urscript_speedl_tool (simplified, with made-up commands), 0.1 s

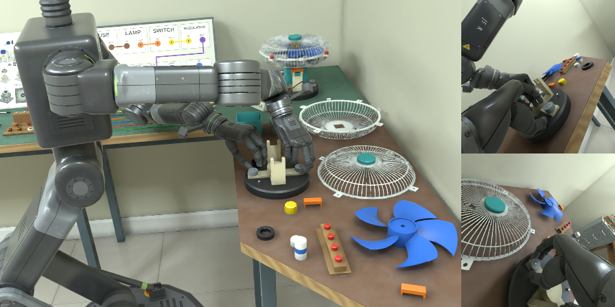R 136 642 1118, 0 100 0, 46 0 -89, 32, tips 14 23 124, 23 70 126, 6 70 125, -10 41 58, -22 42 53. L 16 639 1135, 45 82 -34, -66 57 49, 29, tips 15 -25 124, 24 -69 125, 6 -69 126, -10 -40 66, -21 -39 60. Camera 688, -3 47 88, 100 7 0

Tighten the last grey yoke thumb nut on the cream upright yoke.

right: speedl(in_tool([-0.007, -0.002, -0.013, 0.00, 0.00, 0.00]), a=5)
right: rq_move(166)
right: set_thumb([0.005, -0.011, 0.000])
right: set_index([0.002, 0.012, 0.006])
right: set_middle([0.000, 0.019, -0.001])
right: set_ring([0.000, 0.000, 0.000])
right: set_little([0.009, -0.011, 0.033])
left: speedl(in_tool([-0.002, -0.006, -0.014, 0.00, 0.00, 0.00]), a=5)
left: rq_move(121)
left: set_thumb([0.016, 0.050, -0.005])
left: set_index([-0.001, -0.041, -0.001])
left: set_middle([0.000, -0.038, -0.001])
left: set_ring([0.000, 0.000, 0.000])
left: set_little([0.000, 0.000, 0.000])
